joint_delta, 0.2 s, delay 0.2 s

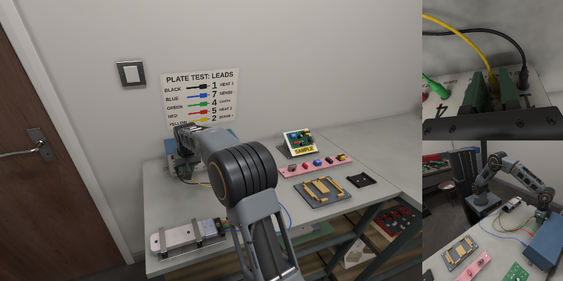R joints -11 33 82 -2 53 8, 612 101 58, 22 1 -98, -7 100 0, 22. Torso joints 389. Base. Camera 26 146 586, 80 -19 -56, -24 -97 0

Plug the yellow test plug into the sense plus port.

R499491506499503501501 B500500500
